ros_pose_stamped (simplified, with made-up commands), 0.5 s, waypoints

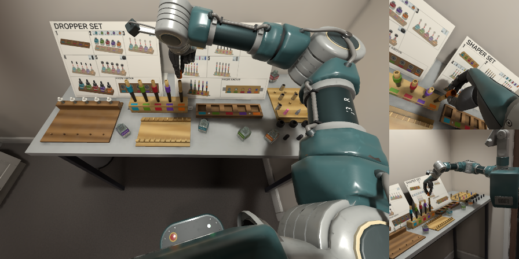R 589 -84 194, 1 4 -100, 94 -35 -1, 12, tips 16 33 125, 24 60 126, 6 60 125, -10 43 56, -22 42 51. Base. Camera 122 -21 532, 53 -14 -83, -25 -97 0
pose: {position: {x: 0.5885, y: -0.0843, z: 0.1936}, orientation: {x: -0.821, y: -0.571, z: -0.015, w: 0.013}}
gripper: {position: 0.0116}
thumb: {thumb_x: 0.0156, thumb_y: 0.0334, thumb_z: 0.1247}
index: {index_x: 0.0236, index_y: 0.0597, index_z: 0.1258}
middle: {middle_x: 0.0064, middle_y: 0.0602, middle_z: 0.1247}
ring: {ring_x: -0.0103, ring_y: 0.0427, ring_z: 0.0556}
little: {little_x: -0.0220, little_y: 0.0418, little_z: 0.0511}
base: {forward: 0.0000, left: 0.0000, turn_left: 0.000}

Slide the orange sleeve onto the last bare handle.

pose: {position: {x: 0.5881, y: -0.0840, z: 0.1735}, orientation: {x: -0.821, y: -0.571, z: -0.016, w: 0.015}}
gripper: {position: 0.0000}
thumb: {thumb_x: 0.0176, thumb_y: 0.0485, thumb_z: 0.1203}
index: {index_x: 0.0217, index_y: 0.0496, index_z: 0.1221}
middle: {middle_x: 0.0061, middle_y: 0.0550, middle_z: 0.1227}
ring: {ring_x: -0.0098, ring_y: 0.0413, ring_z: 0.0571}
little: {little_x: -0.0211, little_y: 0.0404, little_z: 0.0523}
base: {forward: 0.0001, left: 0.0001, turn_left: 0.000}
